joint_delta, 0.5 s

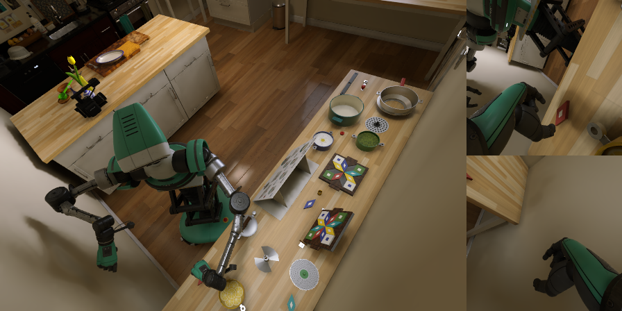R joints 124 63 -100 129 64 -86 42, 475 -229 246, 12 -43 -89, 97 26 0, 28, tips 15 17 124, 15 77 125, 6 44 74, -10 40 66, -21 39 60. L joints 80 36 -73 65 118 -92 -131, 542 133 75, 22 -37 -90, 87 50 0, 31, tips 15 -15 124, 15 -79 125, 6 -44 74, -10 -40 66, -22 -39 60. Torso joints 238. Base. Camera 692 497 1260, -56 -11 -82, 8 98 -19

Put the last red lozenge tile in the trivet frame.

R500500500500500500500501t500500500i500501500m500501500r500500500l500500500 L471470496469480512457500t500500500i500500500m500500500r500500500l500500500 B500500500
